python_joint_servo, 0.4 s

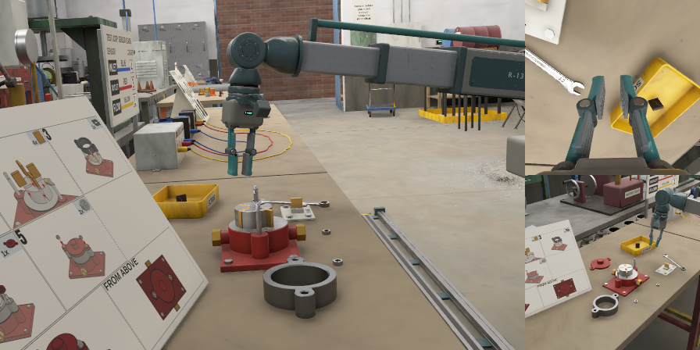R joints -7 98 143 143 4 -91 74, 809 106 90, 12 8 -99, 91 39 14, 18. Torso joints 522. Base. Camera 829 1253 302, -5 -98 -20, -100 7 -5
arm.servo_j([-0.120, 1.709, 0.143, 0.143, 0.065, -1.585, 1.289])
arm.gripper.move(0.018)
torso.move(0.522)
base.move(0.000, 0.000, 0.000)

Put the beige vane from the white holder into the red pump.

arm.servo_j([-0.210, 1.713, 0.124, 0.124, 0.010, -1.695, 0.403])
